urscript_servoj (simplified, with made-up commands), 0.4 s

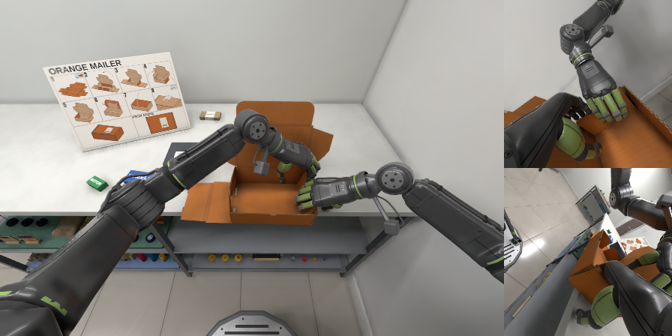R joints 30 56 -38 111 91 -60 -65, 424 -182 822, 28 13 -95, -4 99 13, 56, tips 15 13 124, 21 84 125, 4 84 125, -13 81 122, -27 83 109. L joints 62 6 -59 80 74 -68 -33, 479 -129 888, 9 -13 -99, 3 99 -13, 59, tips 15 -10 125, 22 -81 126, 3 -86 126, -12 -85 122, -27 -86 109. Torso joints 369. Base. Head 0 47. Camera 102 -3 1337, 68 0 -73, 0 -100 0
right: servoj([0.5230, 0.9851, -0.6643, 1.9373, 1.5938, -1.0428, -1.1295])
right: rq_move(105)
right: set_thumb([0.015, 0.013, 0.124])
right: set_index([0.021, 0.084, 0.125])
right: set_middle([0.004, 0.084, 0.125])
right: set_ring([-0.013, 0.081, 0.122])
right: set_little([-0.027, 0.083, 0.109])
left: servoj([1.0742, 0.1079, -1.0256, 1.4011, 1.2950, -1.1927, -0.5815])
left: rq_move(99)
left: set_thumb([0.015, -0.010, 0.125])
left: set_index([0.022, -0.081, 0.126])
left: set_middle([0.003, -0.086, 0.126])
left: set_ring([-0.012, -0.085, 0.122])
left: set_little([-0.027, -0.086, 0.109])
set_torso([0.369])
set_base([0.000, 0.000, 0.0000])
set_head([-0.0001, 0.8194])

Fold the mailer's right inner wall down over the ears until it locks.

right: servoj([0.5216, 0.9871, -0.6636, 1.9397, 1.5921, -1.0408, -1.1283])
right: rq_move(117)
right: set_thumb([0.015, 0.012, 0.124])
right: set_index([0.021, 0.078, 0.125])
right: set_middle([0.004, 0.082, 0.125])
right: set_little([-0.027, 0.084, 0.109])
left: servoj([1.0921, 0.1054, -1.0296, 1.4058, 1.2900, -1.2161, -0.5643])
left: rq_move(100)
left: set_index([0.021, -0.083, 0.126])
left: set_middle([0.004, -0.085, 0.126])
left: set_ring([-0.012, -0.084, 0.122])
left: set_little([-0.028, -0.086, 0.110])
set_base([0.000, 0.000, 0.0007])
